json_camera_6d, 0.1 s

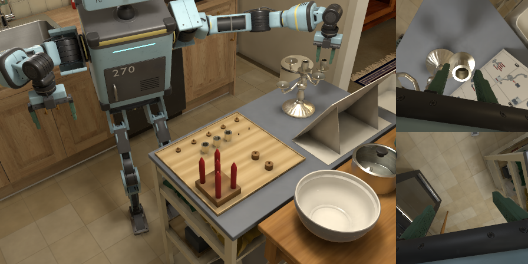R -483 -40 1330, 4 78 63, 93 -26 26, 110. L 558 -319 1724, 4 78 63, 91 23 -34, 46. Base. Camera 1077, -4 -78 -63
{"right": {"position": [-0.483, -0.040, 1.330], "rotation": [-0.369, -0.574, 0.731, 0.928, -0.262, 0.263], "gripper": 0.110}, "left": {"position": [0.558, -0.319, 1.724], "rotation": [0.408, -0.586, 0.700, 0.912, 0.229, -0.341], "gripper": 0.046}, "base": [0.000, 0.000, 0.000]}

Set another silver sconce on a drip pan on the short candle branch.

{"right": {"position": [-0.483, -0.039, 1.330], "rotation": [-0.369, -0.574, 0.731, 0.928, -0.263, 0.263], "gripper": 0.110}, "left": {"position": [0.548, -0.345, 1.691], "rotation": [0.398, -0.589, 0.703, 0.917, 0.222, -0.332], "gripper": 0.046}, "base": [0.000, 0.000, 0.000]}
